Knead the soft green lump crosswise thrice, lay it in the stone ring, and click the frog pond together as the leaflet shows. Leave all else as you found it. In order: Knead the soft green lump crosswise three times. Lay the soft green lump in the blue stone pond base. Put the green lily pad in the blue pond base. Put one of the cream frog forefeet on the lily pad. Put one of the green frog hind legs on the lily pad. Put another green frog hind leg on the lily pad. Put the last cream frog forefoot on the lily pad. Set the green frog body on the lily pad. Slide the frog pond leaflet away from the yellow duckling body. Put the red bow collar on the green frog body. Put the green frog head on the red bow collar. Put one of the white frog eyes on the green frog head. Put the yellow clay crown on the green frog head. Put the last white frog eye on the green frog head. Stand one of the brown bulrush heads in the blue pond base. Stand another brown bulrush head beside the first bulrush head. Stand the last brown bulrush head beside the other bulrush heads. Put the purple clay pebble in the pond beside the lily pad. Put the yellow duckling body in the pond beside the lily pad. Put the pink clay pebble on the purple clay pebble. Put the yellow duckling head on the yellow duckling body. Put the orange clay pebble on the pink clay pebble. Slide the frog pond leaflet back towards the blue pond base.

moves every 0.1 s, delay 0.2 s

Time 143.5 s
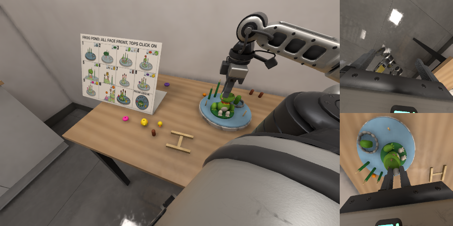C544 R549574351500600500477500403018e605532308 L387573238500600500501500600110e392528166 E455544

hold
hold
hold
hold
hold
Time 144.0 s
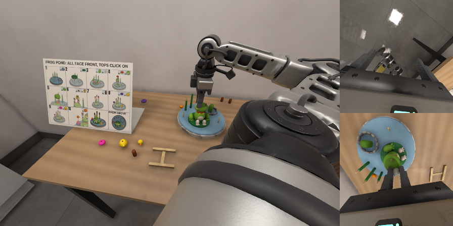C540 R532575356500600500491500400018e593534321 L387575220500600500487500599110e402530150 E447539

hold
R500500500499500500515
R500500500499500500506
R500500500500500500500
hold
R500495500
R501486500
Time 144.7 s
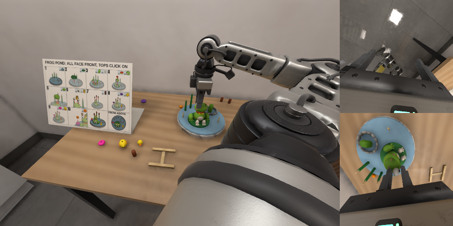C540 R532575356500600500491500400024e593534321 L387575220500600500487500599110e402530150 E447539

R507481501500503500512
R519482504500507500500e507493490 Le501500500
R531491506500511500500e514485478
R540504508500515500500e517478469
R545513509500517500500
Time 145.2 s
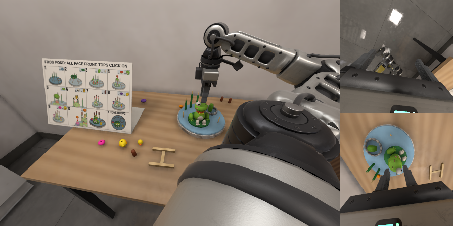C540 R539567357500600500482500402036e596530317 L387574220500600500487500599110e402529150 E447539

R547517510500518500500
R547518510500518500500
R547518509500517499500
R547518509501517499500
R547518509501518500500e505505486
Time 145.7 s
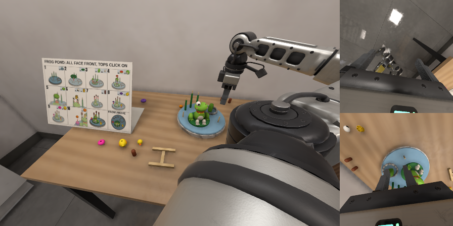C540 R565576362500600499451499413036e603525302 L387574220500600500487500599110e402529150 E447539

R547518509500518500500
R547519510500517500500
R543518509500516499500
R536516507500514499500
R527514505501510500500
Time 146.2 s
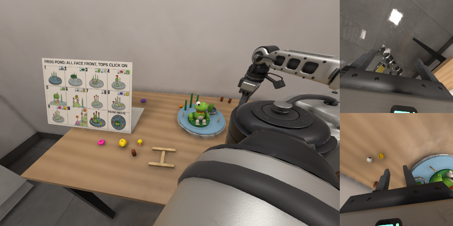C540 R590586367499600500425499434036e605526297 L387574220500600500487500599110e402529150 E447539

R518512504501507500500
R511508502500504499500
R504504501
R501501500500500500500
hold
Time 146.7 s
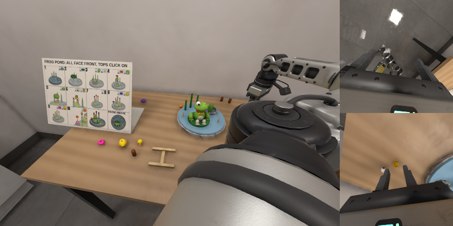C540 R599591369500600500418500443036e604528298 L387574220500600500487500599110e402529150 E447539

hold
R500507500500501500494e500506501
R500514500
R500518500
R500518500
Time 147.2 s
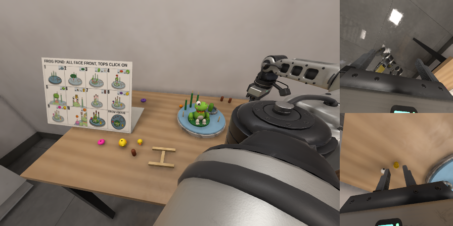C540 R599593369500600500417500444030e604528298 L387573220500600500487500599110e402528150 E447539

R500515500
R500510500
R501505500
hold
R500500500
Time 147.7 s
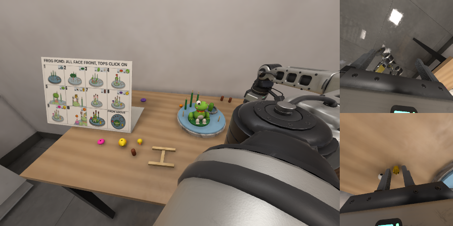C540 R599600369500600500417500444030e604530299 L387573220500600500487500599110e402528150 E447539

R500500500500500500477
hold
hold
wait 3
R499490500
R498478499
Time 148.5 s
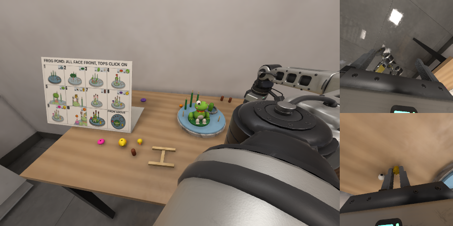C540 R600600369500600500417500444016e604530299 L387573220500600500487500599110e402528150 E447539

R494469498500496500500
R487465498500491500500
R475470497500484500500e500494498
R465478495500478500500e500498499
R460483494500474500500e499497502
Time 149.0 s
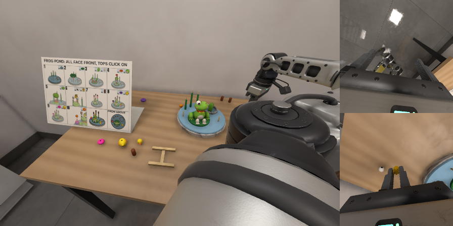C540 R595586368500600500423500436016e604525297 L387573220500600500487500599110e402528150 E447539

R459485494499474500500e498497506
R460486494499474500500e497500510
R460486495499474500500
R460485494500474500500
R459485494500474500500
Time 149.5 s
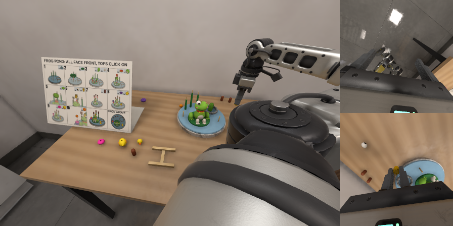C540 R574577365501600500462500408016e603524301 L387573220500600500487500599110e402528150 E447539

R460485494499474501500
R460485495499474501500
R460485494500474500500
R461486494500475500500e487507526
R466489495499478500500
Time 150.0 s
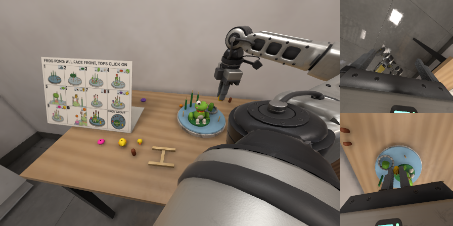C540 R551568362500600500511500401016e599524311 L387573220500600500487500599110e402528150 E447539

R472494496499482500500
R480501497500487500500
R487506498500492501500
R494505499500496501500
hold
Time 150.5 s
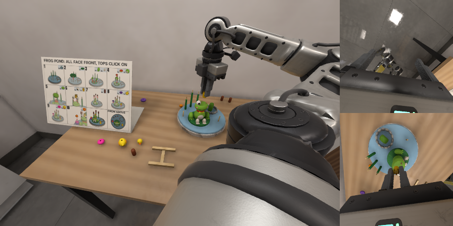C540 R536565360501600500544500410016e594526320 L387573220500600500487500599110e402528150 E447539

hold
R500501500
R501503501
R501504501500501500500
R501505501
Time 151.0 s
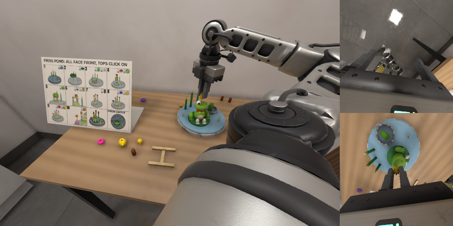C540 R535567360500600500546500411016e594526320 L387573220500600500487500599110e402528150 E447539

R500505500
R500506500
R500506500
R500505500
R500505500
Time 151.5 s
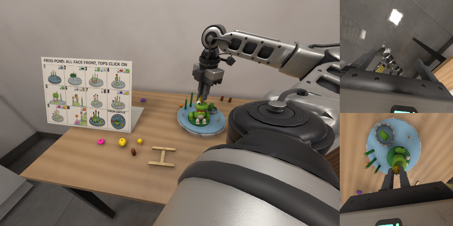C540 R535570360500600500545500411016e594526320 L387573220500600500487500599110e402528150 E447539

R500505500
R500505500
R500505500
hold
R500503500
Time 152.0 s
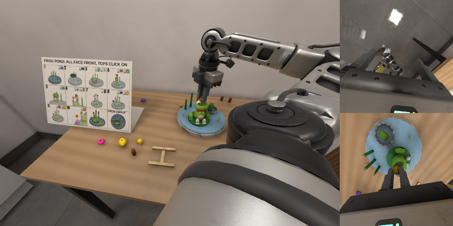C540 R535571360500600500545500411016e594526319 L387573220500600500487500599110e402528151 E447539

R500502500
hold
R500501500
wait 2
R500501500499500500515
R500501500499500500506
R500501500
hold
R501495500
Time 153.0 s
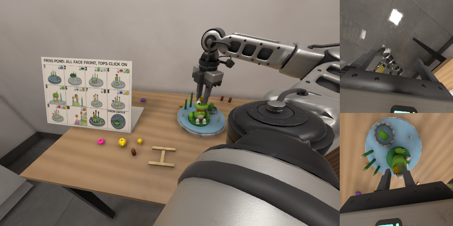C540 R535571360500600499545499411022e594526319 L387573220500600500487500599110e402528150 E447539

R503485501
R511482503501503500517
R525487506500508500500
R537497509500512500500e512490478
R545508512500514499500
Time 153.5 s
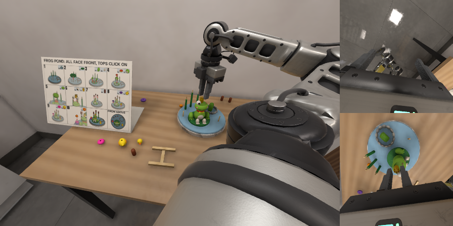C540 R539566361500600500542500409039e596525317 L387573220500600500487500599110e402528150 E447539

R548515513500514499500
R549518513500514500500
R549518512501515500500
R549518512501515499500
R549518513500514499500e504503491
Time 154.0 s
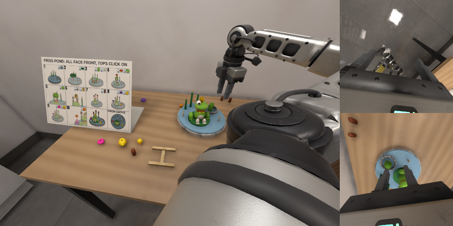C540 R564572367500600499517499401039e601521305 L387573220500600500487500599110e402528150 E447539

R549518513500514500500e502505497
R548518513501515500500e501505500
R548518513501515499500e500506503
R544518512500513499500
R537517510500511500500
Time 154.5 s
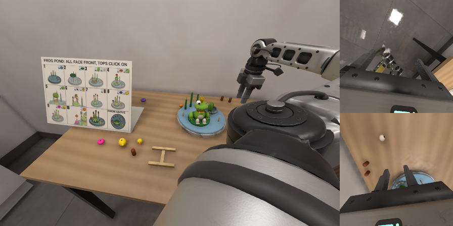C540 R591582374500600500488500401039e602524304 L387573220500600500487500599110e402528150 E447539

R527514507501508500500
R518511505501506499500
R510507504
R504503502500501500500
hold
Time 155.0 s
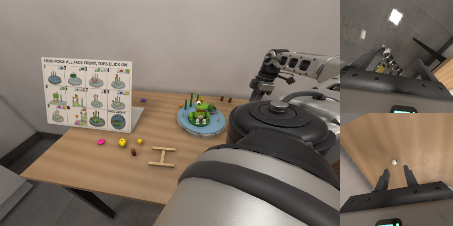C540 R607590378500600500472500404039e601526307 L387573220500600500487500599110e402528150 E447539

hold
hold
R500505500500504500494
R500510500500507500500
R500516501500505500500
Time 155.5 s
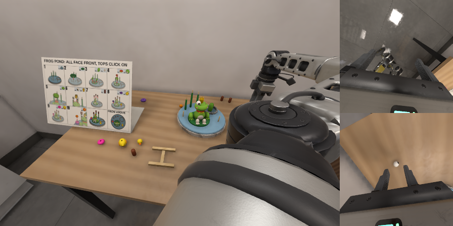C540 R608591379500600500469500405033e601527307 L387573220500600500487500599110e402528150 E447539

R500520501500503500500
R500520500
R500517500
R500512500e500507500
R500507500
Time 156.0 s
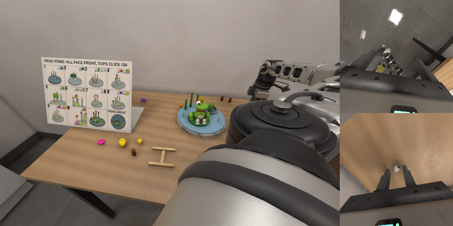C540 R608601379500600500464500407033e600529309 L387573220500600500487500599110e402528150 E447539

R500503500
hold
hold
R500500500500500500475
hold
hold
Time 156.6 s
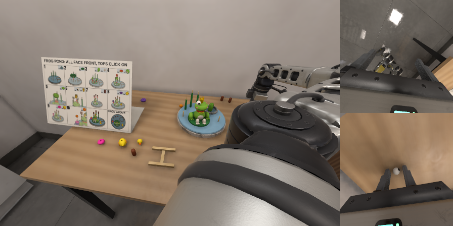C540 R608602379500600500464500407033e600530309 L387573220500600500487500599110e402528150 E447539

hold
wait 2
R500490500
R499479499
R493469497
R485465495
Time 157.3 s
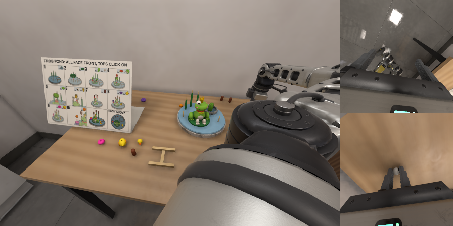C540 R608599379500600500464500407018e601529308 L387573220500600500487500599110e402528150 E447539

R470467490500502500500
R457473486500503500500e504491487
R451477483500502500500e503494490
R449479483500502501500e502495492
R448480483499503501500
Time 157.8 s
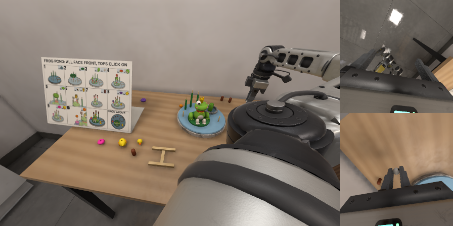C540 R593583374501600501462501408018e603522302 L387573220500600500487500599110e402528150 E447539

R448480483499503501500
R448480483500503501500
R449480483500503500500
R448480483499503500500e494500516
R449481483499502501500e492504521
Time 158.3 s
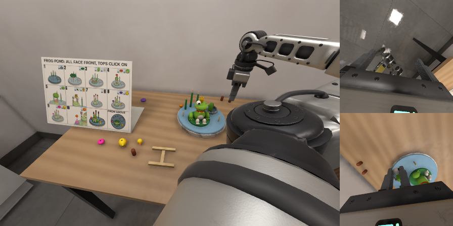C540 R565571364501600501457501410018e601519303 L387573220500600500487500599110e402528150 E447539

R456489485500502501500
R464498488500502501500
R477507492
R488512497
R496509499
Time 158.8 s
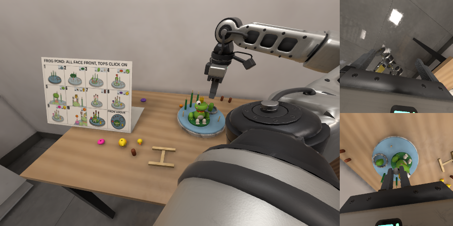C540 R541565356500600501453501412018e597520312 L387573220500600500487500599110e402528150 E447539

R499503500500500500500
hold
hold
R500501500
R500503501
R501505501
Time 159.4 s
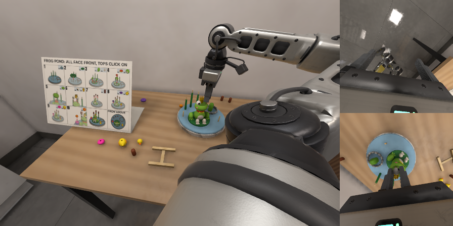C540 R540568356500600500453500412018e597520313 L387573220500600500487500599110e402528150 E447539

R501506501
R500505500
R500505500
R500506500
R500506500
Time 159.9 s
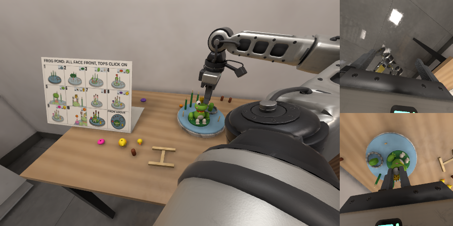C540 R540571356500600500453500412018e597520313 L387573220500600500487500599110e402528150 E447539

R500505500
R500505500
R500505500
R499504500499500500500
R499503500
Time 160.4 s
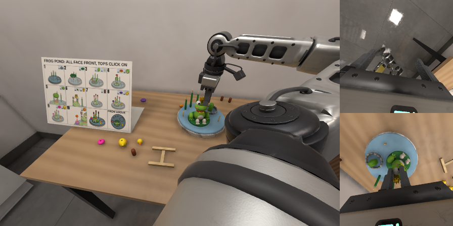C540 R540573356500600501453501412018e597520313 L387573220500600500487500599110e402528151 E447539

R499502500
R499501500
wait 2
R499501500500500500515
R499501500500500500507
hold
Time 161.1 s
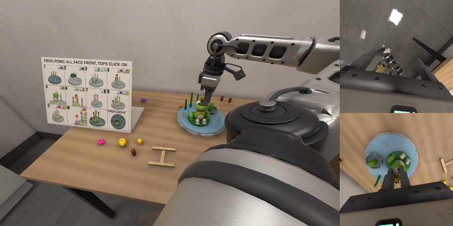C540 R540573356501600500453500412018e597520313 L387573220500600500487500599110e402528150 E447539

hold
R501494501
R502485502
R509481508500498500510
R520484518500496500500
